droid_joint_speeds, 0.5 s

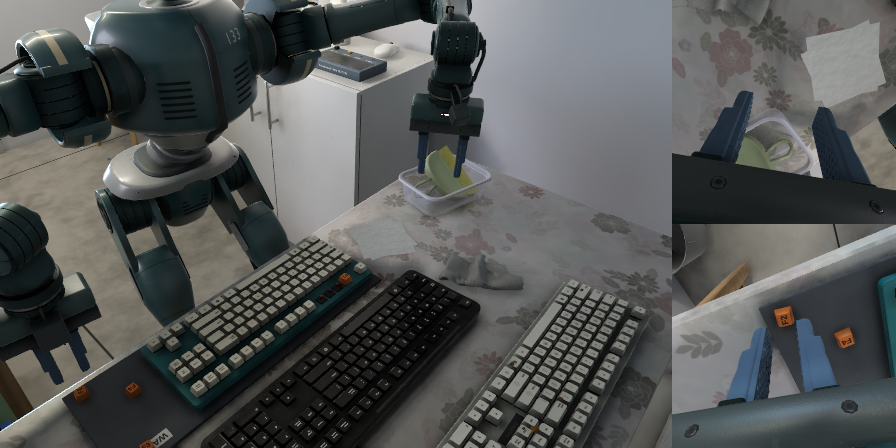R joints 94 82 -100 117 -92 84 37, 370 -380 62, 1 0 -100, 5 100 0, 22. L joints 112 51 -106 102 104 -88 -5, 459 239 162, 1 0 -100, -81 -58 -1, 50. Torso joints 271. Base. Camera 912 -395 599, -61 53 -59, 66 75 0

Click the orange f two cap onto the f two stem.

[-0.03, 0.00, -0.02, -0.01, -0.02, -0.04, 0.00, 0.80, 0.00, 0.00, 0.00, 0.00, 0.00, 0.00, 0.00, 0.55, 0.000, 0.000, 0.000, 0.000]
